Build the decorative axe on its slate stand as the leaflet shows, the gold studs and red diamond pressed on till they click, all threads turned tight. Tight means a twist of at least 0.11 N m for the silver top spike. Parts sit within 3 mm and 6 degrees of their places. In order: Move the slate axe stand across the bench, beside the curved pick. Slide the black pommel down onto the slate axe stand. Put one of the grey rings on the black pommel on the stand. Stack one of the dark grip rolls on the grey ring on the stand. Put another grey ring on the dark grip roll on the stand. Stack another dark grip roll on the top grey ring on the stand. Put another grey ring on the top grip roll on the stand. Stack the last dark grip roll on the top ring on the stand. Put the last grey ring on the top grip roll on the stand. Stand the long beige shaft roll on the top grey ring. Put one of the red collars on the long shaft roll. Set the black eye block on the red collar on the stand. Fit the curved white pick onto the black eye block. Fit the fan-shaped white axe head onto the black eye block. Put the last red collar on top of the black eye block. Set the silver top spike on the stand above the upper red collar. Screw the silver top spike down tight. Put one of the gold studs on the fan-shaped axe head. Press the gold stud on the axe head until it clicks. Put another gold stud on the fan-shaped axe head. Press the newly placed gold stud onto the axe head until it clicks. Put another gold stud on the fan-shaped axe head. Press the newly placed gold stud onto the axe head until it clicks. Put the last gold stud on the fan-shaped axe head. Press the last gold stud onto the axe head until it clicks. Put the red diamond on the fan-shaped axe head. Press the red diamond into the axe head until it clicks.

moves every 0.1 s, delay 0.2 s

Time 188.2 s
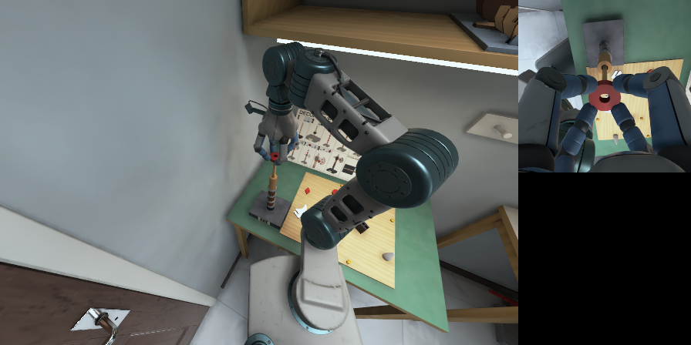C550 R517596350500600500598500522032t500475657i527500657m500525657r473500657e557547293

R500503501
R499505501e503499502
R499508500
R500510500t500502499i493499497m499496498r507499497
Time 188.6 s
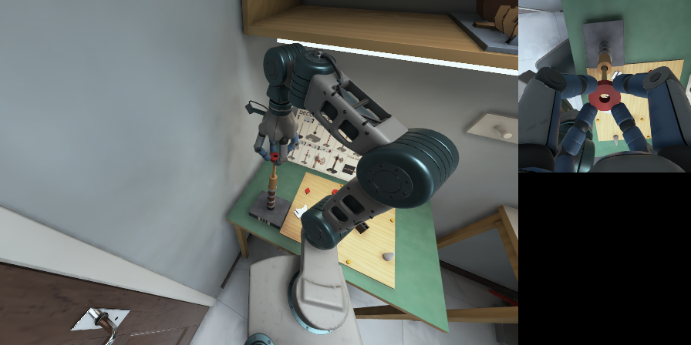C550 R517597351500600500598500522032t500475657i527500657m500525657r473500657e558547293

R500512500
R500514500
R500519500
R500525500i493499497m499496498r507499497
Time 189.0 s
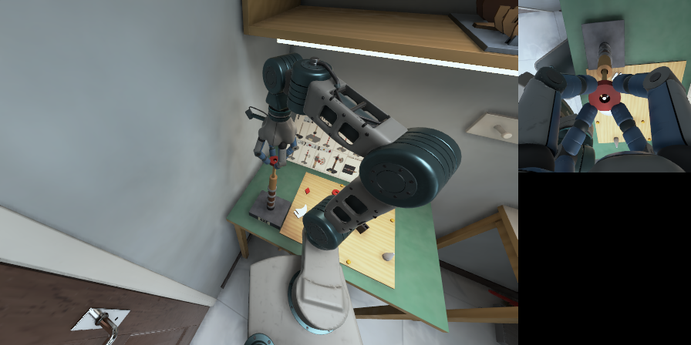C550 R516602351500600500598500522032t500475657i527500657m500525656r473500657e558547293

R500529500i494499497m499495498r507499497
R500529500i494499498m499495499r507499498
R500525500i494499498m499495499r507499498
R500519500i494499498m499494498r507499498
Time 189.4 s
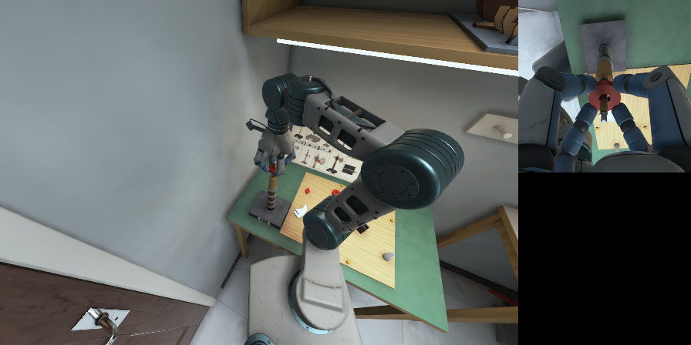C550 R516614351500600500598500522034t500474657i527500657m500527657r473500657e559547292

R500513500
R500508500t500503499i495499498m499495498r505499498
Rt500501499i498500499m500498499r502500499
Rt500499500i501500500m500501500r499500500
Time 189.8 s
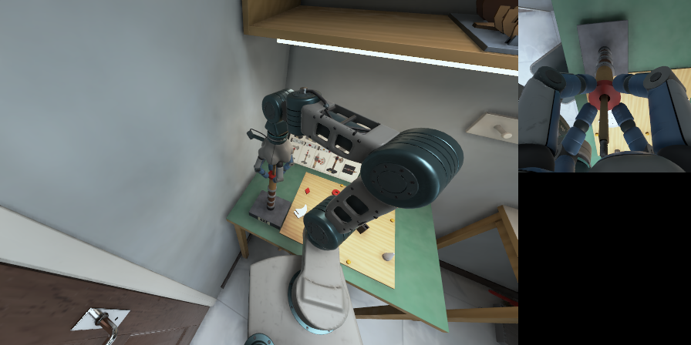C550 R516620351500600500598500522035t500474657i527500657m500527657r473500657e559547293

Rt500497500i503500500m500504500r497500500
Rt500495500i505500500m500505500r495500500
Rt500489500i510500500m500510500r490500500
Rt500492500m500508500r492500500
Ri506500500m500505500
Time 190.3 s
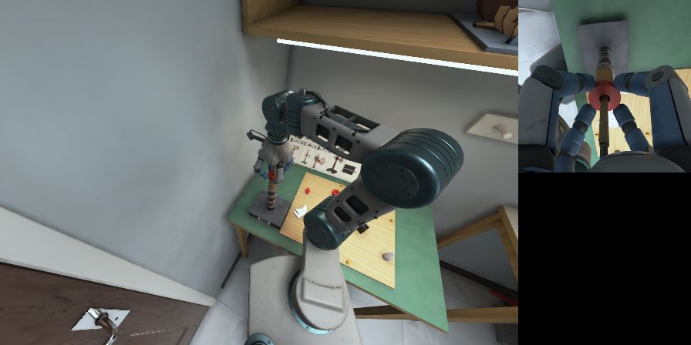C550 R516620351500600500598500522043t500469657i530500657m500531657r469500657e559547293

hold
hold
R500488500
R500474500
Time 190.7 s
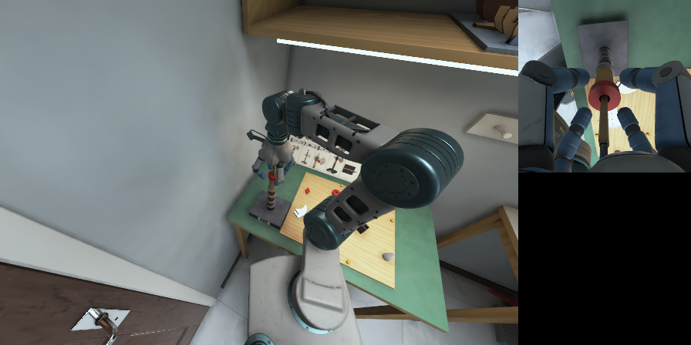C550 R516620351500600500598500522056t500463657i538500657m500537657r462500657e559547293

R501462499
R501457500t500495500i505500500m500505500r495500500
R503466501500499500500e511497511
R505479499500498499500e520496515
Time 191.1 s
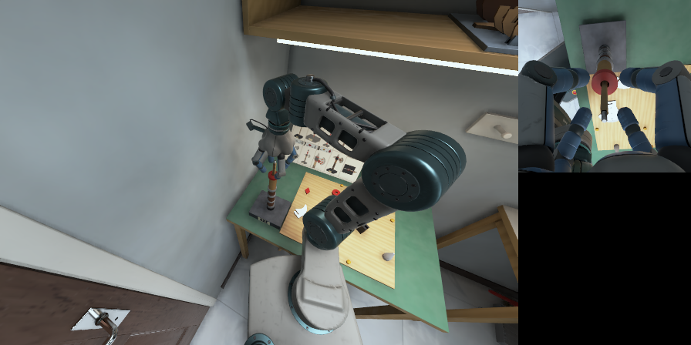C550 R517606351499600500598500522058t500462657i539500657m500538657r462500657e558547292

R508487497499497500500e515498508
R506489497500497500500e507500501
R503489498500496500500
R506487498500497500500
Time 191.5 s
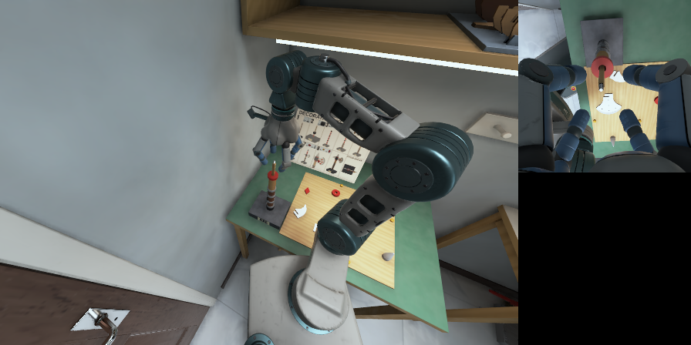C550 R519598350500600500597500526066t500458657i543500657m500542657r458500657e564546295

R515487497500495500500
R532488494499488499500
R549492491499484500500
R559504489500485500500
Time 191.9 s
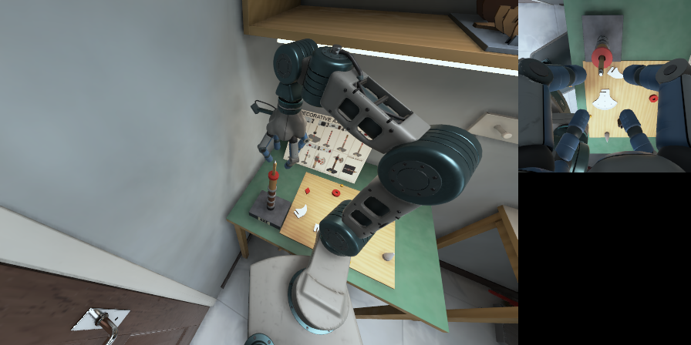C550 R526593348500600500594500535066t500458657i543500657m500542657r458500657e568546292

R560516489500488500500
R558526489500492499500
R555532488500496499500e518501467
R552537486500498500500e515501469
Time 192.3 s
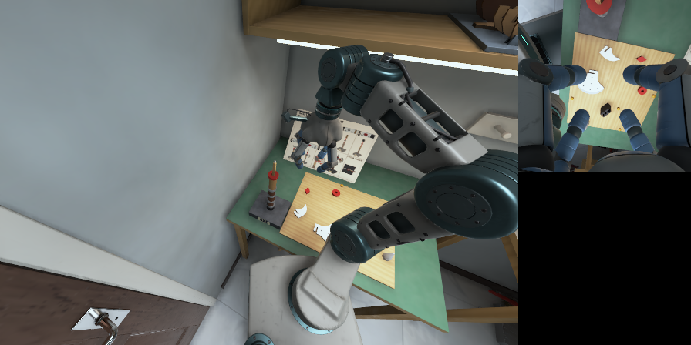C550 R550599344500600500586500551066t500458657i543500657m500542657r457500657e577547278

R551539485e509501472
R548542487500501500500
R546544487500502499500
R545545487500503499500
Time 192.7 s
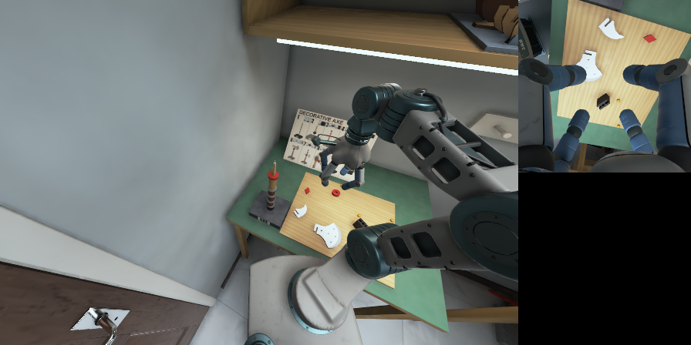C550 R571615338499600500585501553066t500458657i543500657m500542657r457500657e581548267

R544546487501503499500
R543548488501503499500
R543549489500503499500
R542550490500503499500
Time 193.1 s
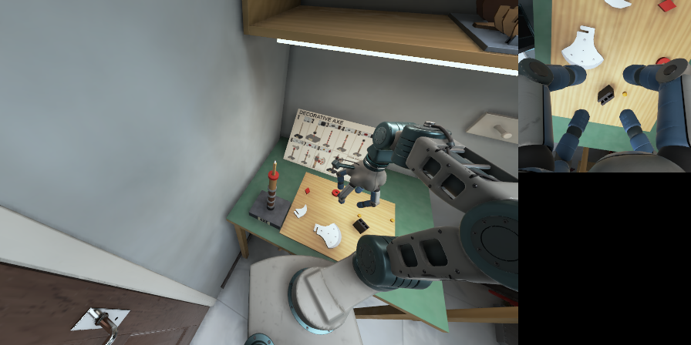C550 R590635332499600500587501549066t500458657i543500657m500542657r457500657e581547265

R541550491501503499500e516499524
R539549492501503499500
R536544493501503499500
R528535496
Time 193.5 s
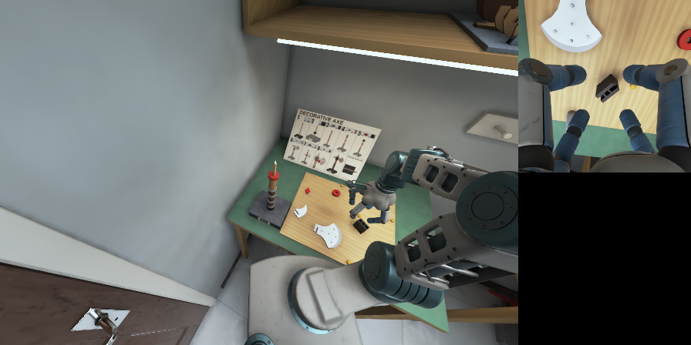C550 R607656328499600499589501546066t500458657i543500657m500542657r457500657e587547276

R519523497
R509511499
R502503501500501499500
hold
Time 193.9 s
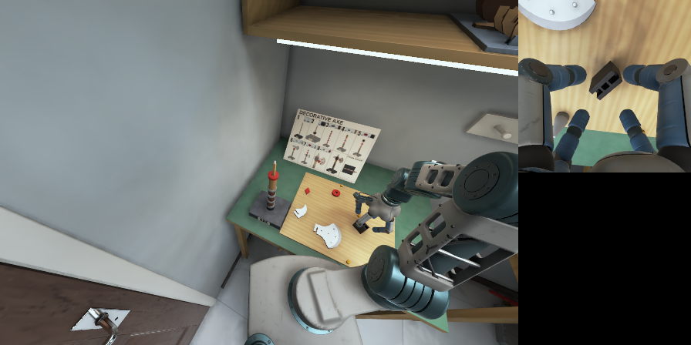C550 R615667326499600500590501544066t500458657i543500657m500542657r457500657e593549283

hold
R501506500
R501513500500499499500
R501520500
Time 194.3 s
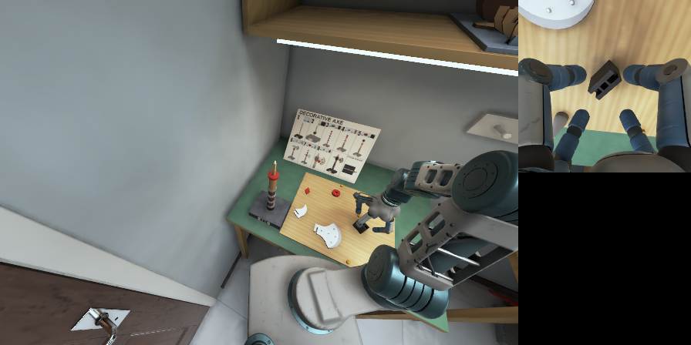C550 R615668327500600500590500544066t500458657i543500657m500542657r457500657e593549284

R500523500
R500522499
R500519500
R500513500
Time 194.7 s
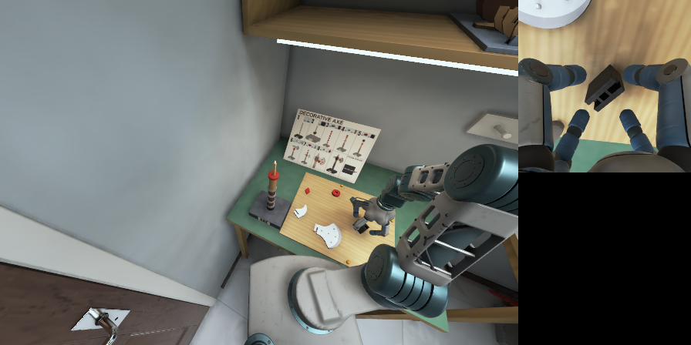C550 R616677326500600499590500544066t500458657i543500657m500542657r457500657e597552291

R500507500
R500503500
hold
hold
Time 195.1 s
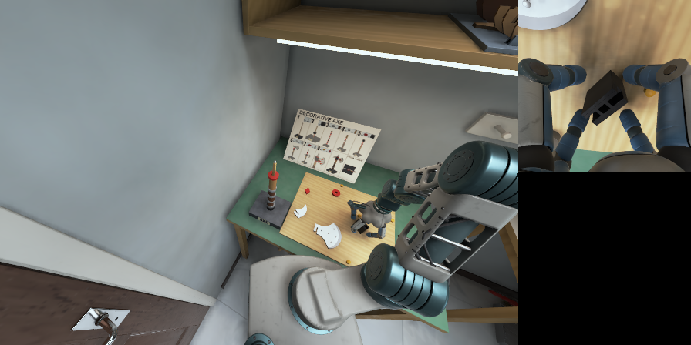C550 R616681326500600500590500544066t500458657i543500657m500542657r457500657e598554294

Rt500505500i494500500m500494500r506500500
Rt500511500i488500500m500488500r512500500
Rm500488500r512500500
Rt500511500i488500500m500488500r512500500
Rt500511500i488500500m500488500r512500500
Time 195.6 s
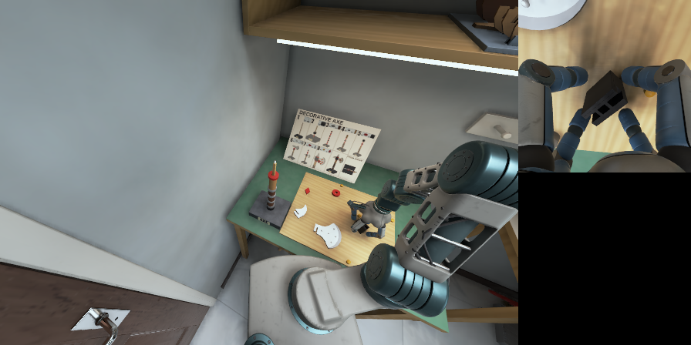C550 R616681326501600500590500544052t500465657i536500657m500535657r464500657e598554294

Rt500511501i501500500m500488500r499500500
Rt500511500i501500499m500489500r499500499
Rt500499499i492500497m500498498r508500497
Rt500498498i488500496m500499497r512500496
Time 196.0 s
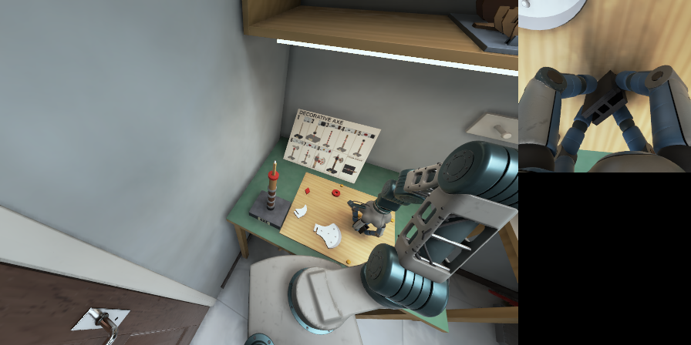C550 R616681327501600500590500544026t500478658i532500659m500522658r468500659e598553294

hold
Ri490500497r510500497
hold
hold
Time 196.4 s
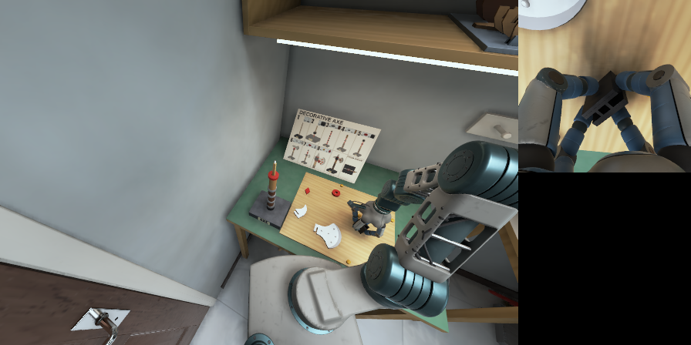C550 R616681326501600500590500544024t500477656i531500658m500520655r469500658e598554294

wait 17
R500495500
R499488500
R496478503
R491471507500499500500
R481464514500498500500
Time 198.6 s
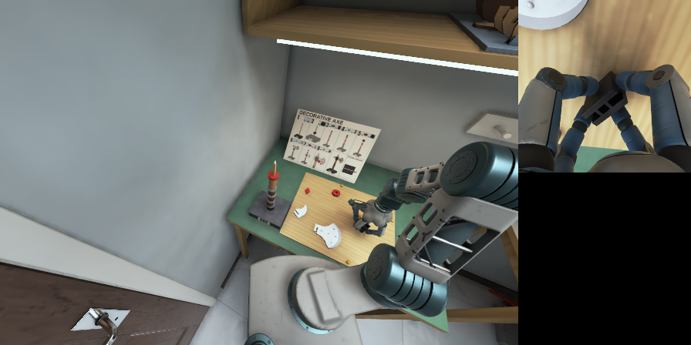C550 R615676327501600500590499544024t500477656i531500658m500520655r469500658e596551290

R472460520500498500500
R465458522500497500500
R461457520500496501500
R459456517499496501500e487497482
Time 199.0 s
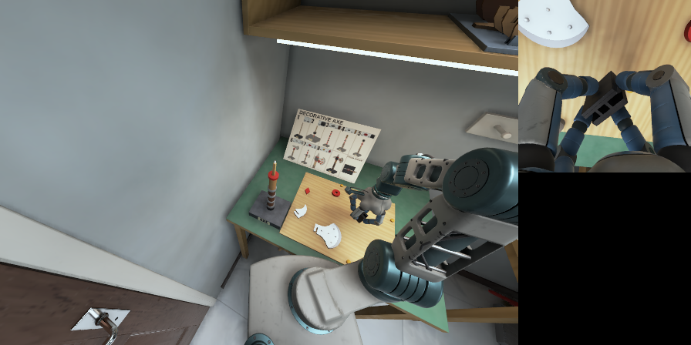C550 R605660334501600501588499547024t500477656i531500658m500520655r469500658e587547282

R458456515499495500500e491499484
R457456512499495500500
R456455511500495501500
R457454509500494501500
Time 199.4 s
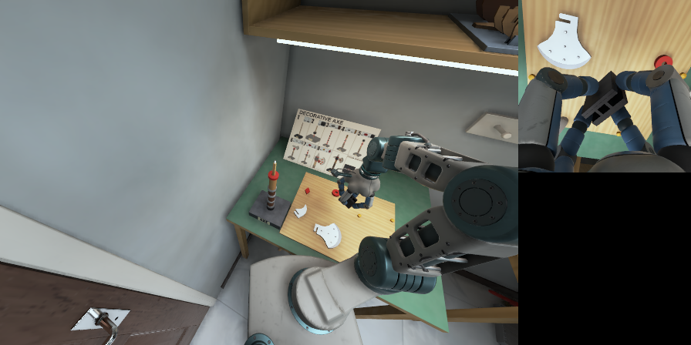C550 R588641340501600500585499553024t500477656i531500658m500520655r469500658e582546274

R457454507499493501500
R457454505499493501500
R457454504499493500500
R457454504499492500500
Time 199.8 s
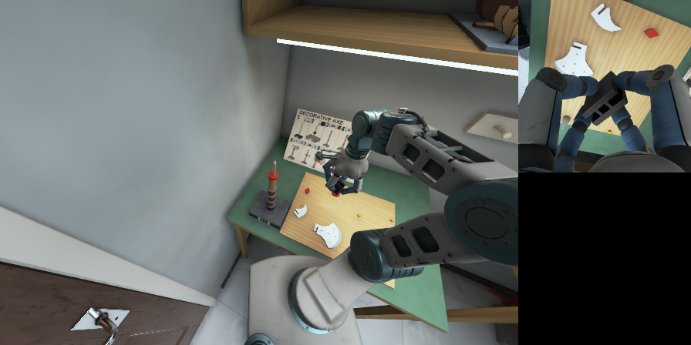C550 R570622343500600501580499560024t500477656i531500658m500520655r469500658e581547272

R457455504499492500500
R456455504499491501500
R454456503500490500500
R453459504500488500500
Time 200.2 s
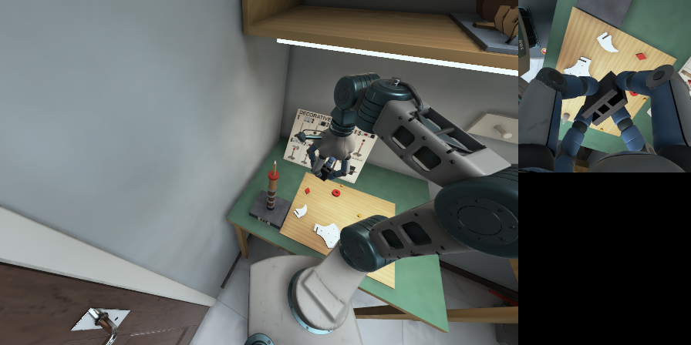C550 R552603344500600500572500569024t500477656i531500658m500520655r469500658e579547278

R450465507499487500500
R446477510499486500500
R446488512500485500500
R455501511500487500500
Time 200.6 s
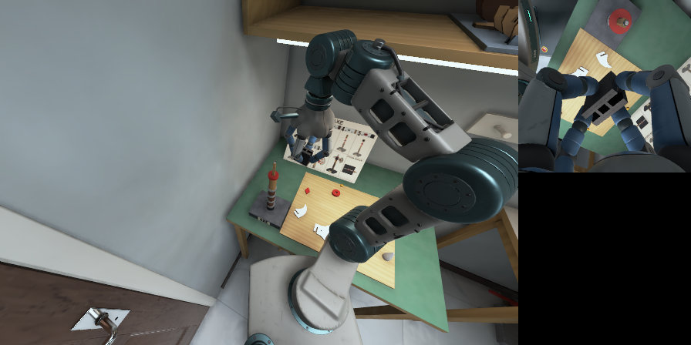C550 R532588347500600500559500581024t500477656i531500658m500520655r469500658e570546290

R467511509500490501500
R481513506
R492511503500498501500
hold
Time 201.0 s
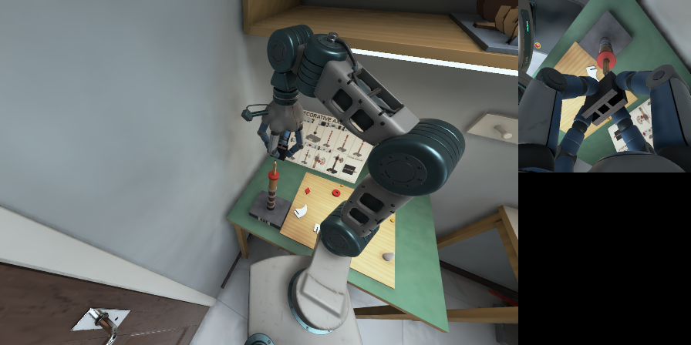C550 R517591351500600500546500589024t500477656i531500658m500520655r469500658e562546298

R500502500
hold
hold
hold
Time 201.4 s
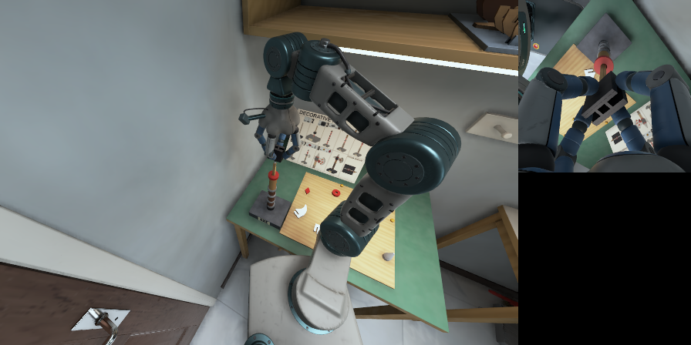C550 R517592351500600500546500589024t500477656i531500658m500520655r469500658e562546298

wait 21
R499501499
R499503499
R500506499
R501509499
R501510499
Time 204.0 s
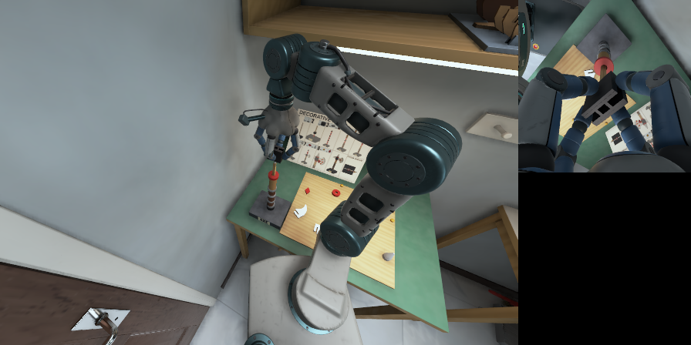C550 R517594351500600500546500589024t500477656i531500658m500520655r469500658e563546298

R500512500
R500516500
R500521500
R500525500
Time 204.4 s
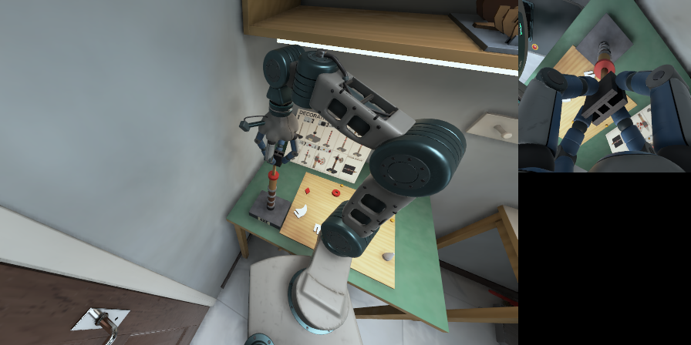C550 R517599351500600500546500589024t500477656i531500658m500520655r469500658e564546297

R500526500
R500523500500500500500
R500518500
R500512500
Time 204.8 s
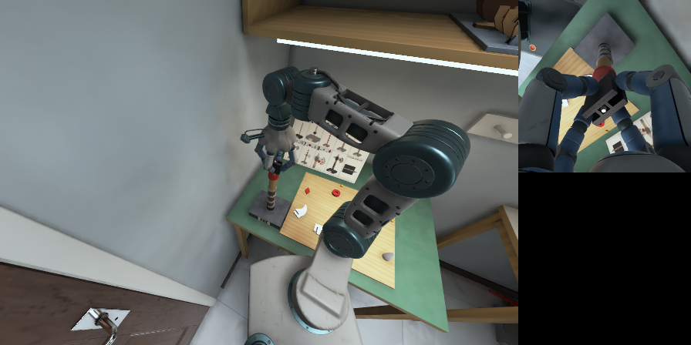C550 R517609351500600500546500589024t500477656i531500658m500520655r469500658e564546297

R500507500m500500501
R500503500t500495501i495500498m500505501r505500498
Rt500487501i504500499m500515502r496500499
Rt500482501i510500499m500521502r489500499
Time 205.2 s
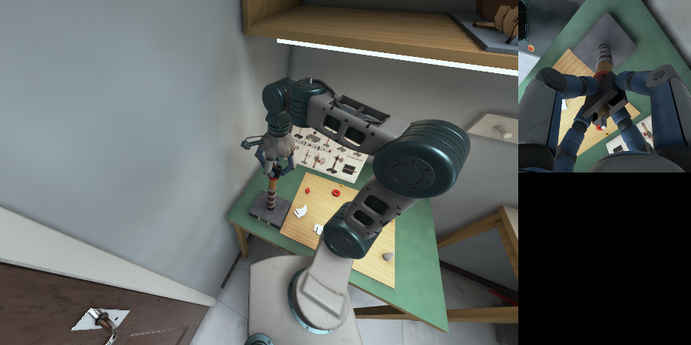C550 R517613351500600500546500589026t500476656i531500658m500521656r469500658e564546297

Ri511500499m500518501r489500499
Ri509500500r491500500
Ri504500500r496500500
Rt500499500
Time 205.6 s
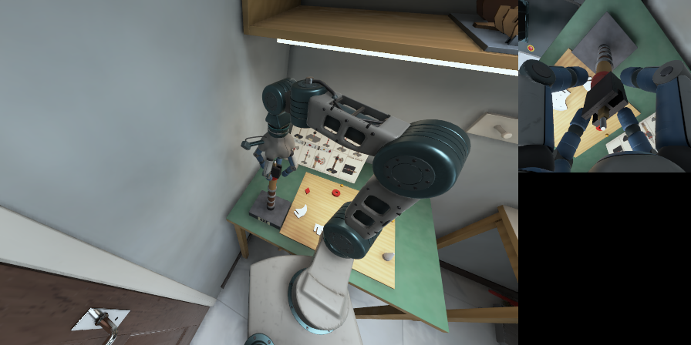C550 R517613351500600500546500589063t500459657i541500657m500541657r459500657e564546297

hold
hold
R500488500
R501475500
R504465500500503500500
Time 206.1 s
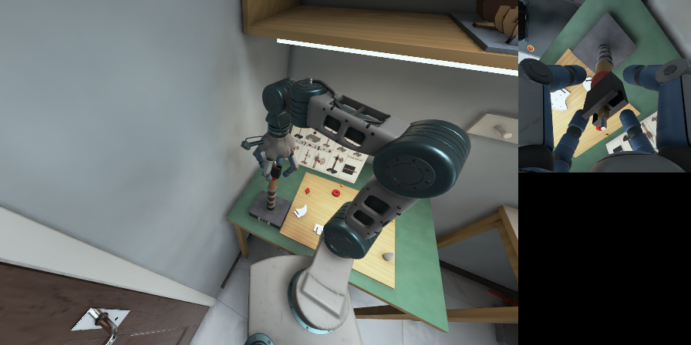C550 R517611351500600500546500589066t500458657i542500657m500542657r457500657e564546297

R510463502500506500500t500505500i495500500m500495500r506500500
R523472505500513500500t500511500i488500500m500489500r512500500
R537485508500519500500t500511500m500489500r512500500
R548503511500521500500t500511500i488500500m500489500r512500500
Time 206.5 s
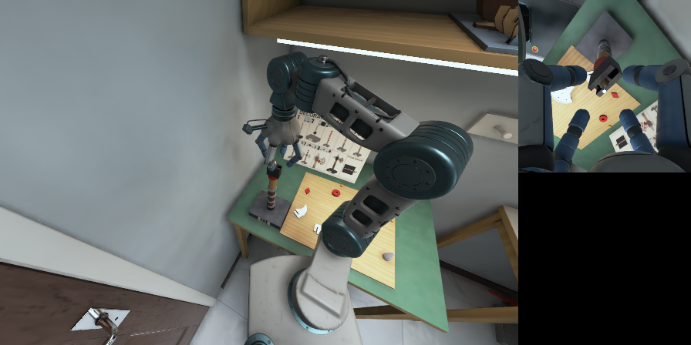C550 R521598352500600500554500584058t500462657i538500657m500539657r462500657e565546295

R551518513500519500500t500511500i488500500m500488500r512500500e517500490
R547533513500512499500t500511500i488500500m500489500r512500500
R543544513t500512500i488500500m500488500r512500500
R536552513500497500500t500502500i496500499m500496499r504500499
